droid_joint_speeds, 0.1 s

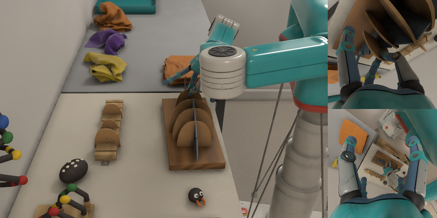R joints 122 47 -55 109 135 -104 11, 248 -80 440, 0 0 -100, 0 100 0, 126, tips 0 -73 123, 72 0 123, 0 72 123, -72 0 123. L joints 78 45 -74 124 62 -94 17, 419 136 127, 38 7 -92, -23 97 -2, 0, tips 0 4 122, 76 0 122, 0 -6 123, -84 0 118. Torso joints 430. Camera 333 1101 682, 15 -83 -54, -98 -18 1

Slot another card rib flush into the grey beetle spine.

[0.00, 0.00, 0.00, 0.00, 0.00, 0.00, 0.00, 0.00, 0.000, 0.000, 0.000, 0.000, 0.000, 0.000, 0.000, 0.000, 0.000, 0.000, 0.000, 0.000, -0.03, -0.02, -0.03, 0.00, -0.07, 0.02, 0.02, 1.00, 0.000, 0.000, 0.000, 0.000, 0.000, 0.000, 0.000, 0.000, 0.000, 0.000, 0.000, 0.000, 0.000]
